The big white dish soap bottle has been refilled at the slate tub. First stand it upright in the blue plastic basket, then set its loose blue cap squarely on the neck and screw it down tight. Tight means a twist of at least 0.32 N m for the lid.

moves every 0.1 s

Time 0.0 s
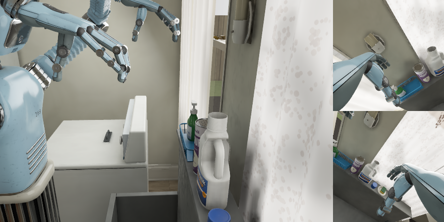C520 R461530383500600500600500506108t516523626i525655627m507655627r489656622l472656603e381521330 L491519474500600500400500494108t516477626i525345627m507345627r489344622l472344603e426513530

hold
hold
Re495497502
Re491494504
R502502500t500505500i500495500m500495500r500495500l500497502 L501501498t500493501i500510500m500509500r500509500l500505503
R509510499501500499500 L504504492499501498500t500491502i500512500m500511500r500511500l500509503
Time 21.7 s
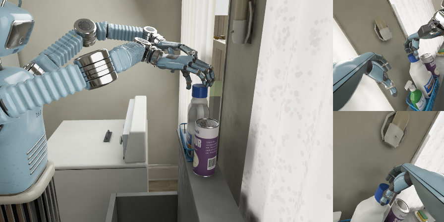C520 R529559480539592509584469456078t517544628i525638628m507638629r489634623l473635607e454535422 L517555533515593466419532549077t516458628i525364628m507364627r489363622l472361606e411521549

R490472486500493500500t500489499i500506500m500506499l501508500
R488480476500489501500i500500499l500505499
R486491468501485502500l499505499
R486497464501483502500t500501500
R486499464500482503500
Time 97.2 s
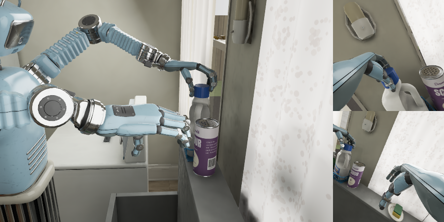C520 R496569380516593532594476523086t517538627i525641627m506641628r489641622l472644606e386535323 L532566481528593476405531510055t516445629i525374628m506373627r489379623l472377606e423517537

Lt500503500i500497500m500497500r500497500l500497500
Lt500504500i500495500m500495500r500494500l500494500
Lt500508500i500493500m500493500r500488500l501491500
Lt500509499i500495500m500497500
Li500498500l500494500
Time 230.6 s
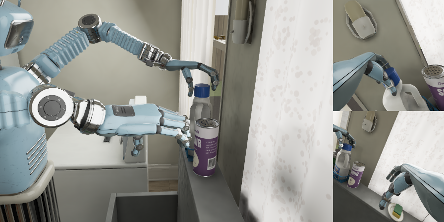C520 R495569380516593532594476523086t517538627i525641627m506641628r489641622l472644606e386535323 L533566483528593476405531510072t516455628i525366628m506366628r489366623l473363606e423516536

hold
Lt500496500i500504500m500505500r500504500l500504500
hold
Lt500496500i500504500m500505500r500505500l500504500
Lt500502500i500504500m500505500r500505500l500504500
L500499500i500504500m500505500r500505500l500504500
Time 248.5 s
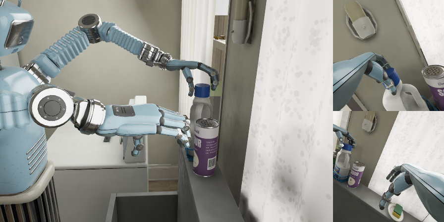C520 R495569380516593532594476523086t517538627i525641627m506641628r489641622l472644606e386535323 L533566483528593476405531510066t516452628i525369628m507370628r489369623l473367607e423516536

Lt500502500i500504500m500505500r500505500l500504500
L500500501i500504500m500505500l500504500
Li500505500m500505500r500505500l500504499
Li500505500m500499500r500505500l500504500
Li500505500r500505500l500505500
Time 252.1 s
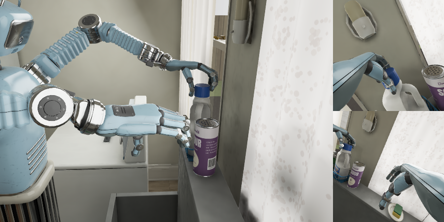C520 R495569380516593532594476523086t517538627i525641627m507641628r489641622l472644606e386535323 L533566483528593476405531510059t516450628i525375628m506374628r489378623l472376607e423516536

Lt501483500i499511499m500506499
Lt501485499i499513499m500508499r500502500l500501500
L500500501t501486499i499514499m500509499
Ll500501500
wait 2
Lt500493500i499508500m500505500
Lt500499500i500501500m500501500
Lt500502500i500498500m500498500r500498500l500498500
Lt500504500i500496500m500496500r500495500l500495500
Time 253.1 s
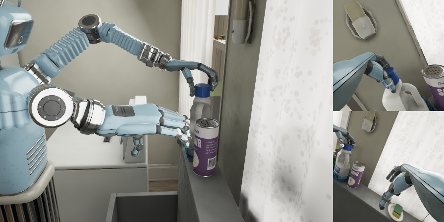C520 R495569380516593532594476523086t517538627i525641627m506641628r489641622l472644606e386535323 L533566483528593476405531510059t516448628i525373627m506373627r489380623l472377607e423517537

Lt500506500i500493500m500493500r500488500l500490500
Lt500507500i500493500r500488500l501492500
Lt500506499i500496500m500497500l501494500
Lt500502499l500495499
Li500501500
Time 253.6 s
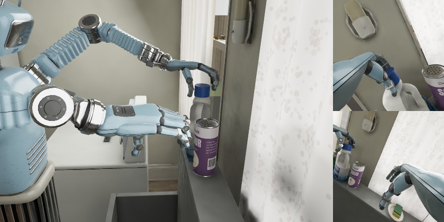C520 R496569380516593532594476523086t517538627i525641627m506641628r489641622l472644606e386535323 L533566483528593476405531510073t516456628i525366628m507366627r489366623l472365606e423517537

hold
Ll500499500
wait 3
Lt500495500i500505500m500505500r500504500l500505500
hold
Lt500495500i500505500m500505500r500504500l500505500
Lt500502500i500505500m500505500r500504500l500505500
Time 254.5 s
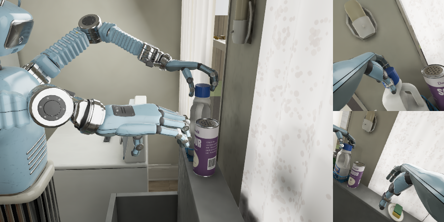C520 R495569380516593532594476523086t517538627i525641627m507641628r489641622l472644606e386535323 L533566483528593476405531510062t516450628i525372627m507372627r489370623l472369606e423517537

Li500505500m500505500r500504500l500505500
Li500499500m500505500r500505500l500505500
Lt500496500i500501500m500499500r500506500l500504500
Lt500489501i499505500m500501500
Lt500483500i499511499m500503499
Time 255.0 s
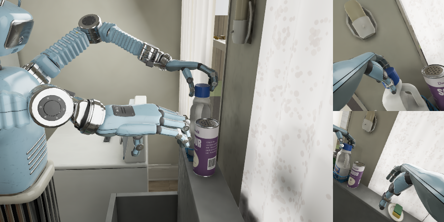C520 R495569380516593532594476523086t517538627i525641627m506641628r489641622l472644606e386535323 L533566483528593476405531510058t516449628i525374627m506374627r489378623l472375606e423517537

Lt500483499i499512499m500506499
Lt501485499i499513499m500508499r500501500l500501500
Lr500502500l500502500
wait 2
Lt500493500i499508500m500505500
Lt500499500i500501500m500501500r500499500l500499500
Lt500502500i500498500m500498500r500497500l500497500
Lt500504500i500496500m500496500r500495500l500495500
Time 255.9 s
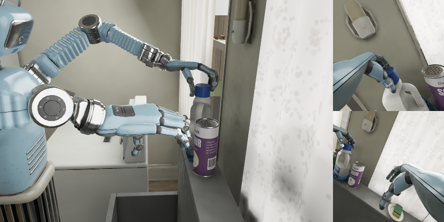C520 R495569380516593532594476523086t517538627i525641627m507641628r489641622l472644606e386535323 L533566483528593476405531510060t516449628i525372627m506372627r489378623l472375606e423517537

Lt500507500i500493500m500493500r500488500l500490500
Lt500507500r500489500l501492500
L500501500t500506499i500497500m500497500
Lt500502500l500496500
hold
Lt500499500
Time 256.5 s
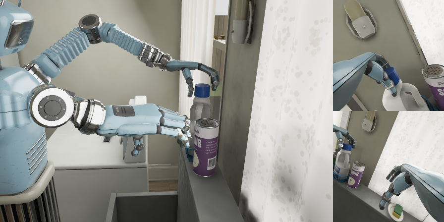C520 R495569380516593532594476523086t517538627i525641627m507641628r489641622l472644606e386535323 L533566483528593476405531510073t516456628i525366628m507366628r489366623l472364606e423517537

hold
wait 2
Lt500496500i500505500m500505500r500504500l500505500
hold
Lt500495500i500505500m500505500r500504500l500505500
Lt500501500i500505500m500505500r500504500l500505500
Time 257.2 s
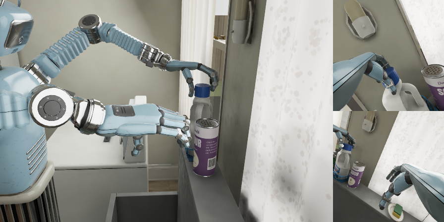C520 R495569380516593532594476523086t517538627i525641627m506641628r489641622l472644606e386535323 L533566483528593476405531510064t516452628i525372627m506371628r489371623l472369606e423517537

Lt500501500i500505500m500505500r500504500l500505500
Li500505500m500505500r500505500l500505500
Li500499500m500500499r500505500l500505500
Lt500494501i499503500m500501500r500505500l500503500
Lt500487501i499507500m500503500
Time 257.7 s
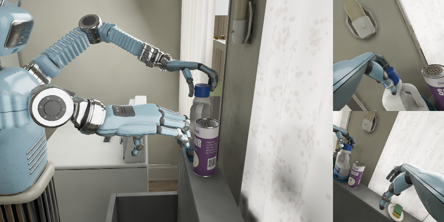C520 R495569380516593532594476523086t517538627i525641627m506641628r489641622l472644606e386535323 L533566483528593476405531510060t516451628i525375627m506375627r489378623l472377606e423517537

Lt501482500i499512499m500506499
Lm500506499
Lt501486499i499513499m500508499r500502500l500501500
Li499514499
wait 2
Lt500493500i499508500m500505500
Lt500499500i500501500m500501500
Lt500502500i500498500m500498500r500498500l500498500
Lt500504500i500496500m500496500r500495500l500495500
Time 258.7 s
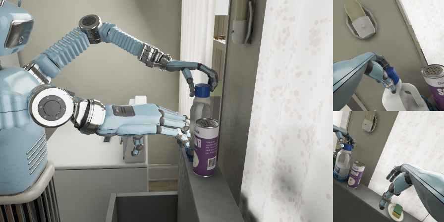C520 R495569380516593532594476523086t517538627i525641627m506641628r489641622l472644606e386535323 L533566483528593476405531510060t516449629i525373628m507373627r489380623l472376606e423517537

Lt500506500i500492500m500493500r500488500l500490500
Lt500507500m500493500r500487500l500488500
Lt500506499i500496500m500496500
Lt500501499m500499500
hold
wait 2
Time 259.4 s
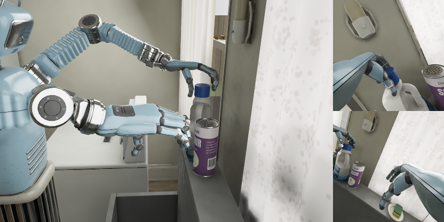C520 R495569380516593532594476523086t517538627i525641627m507641628r489641622l472644606e386535323 L533566483528593476405531510072t516455628i525366628m507366628r489366623l472363606e423517537

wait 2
Lt500495500i500504500m500505500r500504499l501505500
hold
Lt500495500i500504500m500505500r500505500l500505500
Lt500502500i500505500m500505500r500505500l500505500
L500500500m500505500r500505500l500505500
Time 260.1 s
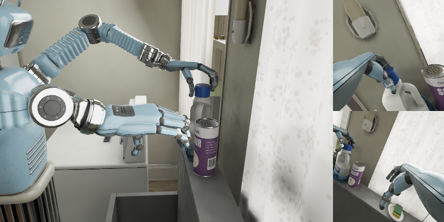C520 R495569380516593532594476523086t517538627i525641627m506641628r489641622l472644606e386535323 L533566483528593476405531510063t516452628i525373628m506373628r489373622l472371606e423517537

Li500505500m500505500r500505500l500505500
Li500505500m500499500r500505500l500505500
Li500505500r500505500l500505500
Lt500494501i499502500m500502500l500502500
Lt500488501i499506500m500506500
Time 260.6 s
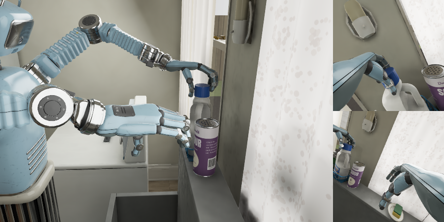C520 R495569380516593532594476523086t517538627i525641627m506641628r489641622l472644606e386535323 L533566483528593476405531510060t516452628i525376628m506375628r489379622l472377606e423517537

Lt501482500i499510499m500508499
Li499511499
L499500501500501500500t501486499i499513499m500508499r500502500l500501500
Lm500509499
Lt500487499
L500500500l500501500
hold
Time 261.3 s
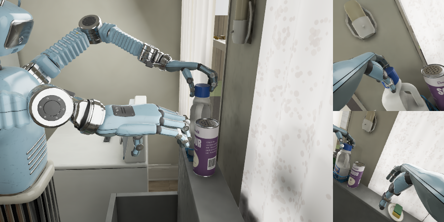C520 R495569380516593532594476523086t517538627i525641627m506641628r489641622l472644606e386535323 L533567483528593476406531511056t516447628i525376628m506375628r489381622l472379606e423517537

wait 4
L500501500
hold
hold
Lt500493500i499508500m500505500
Lt500499500i500501500m500501500
Lt500502500i500498500m500498500r500498500l500498500
Lt500504500i500496500m500496500r500495500l500495500
Lt500507500i500493500m500493500r500488500l500490500
Lt500507500i500492500m500493500r500487500l500487500
Lt500505499i500496499m500496499
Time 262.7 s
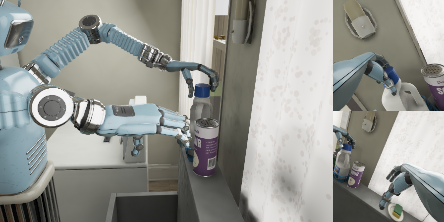C520 R495569380516593532594476523086t517538627i525641627m506641628r489641622l472644606e386535323 L533567483528593476405531511071t516455628i525368628m507367628r489370622l472368606e423517537

L500499500t500501500i500499500
L499498500t500499500
L499496501500499500500
L500496501
hold
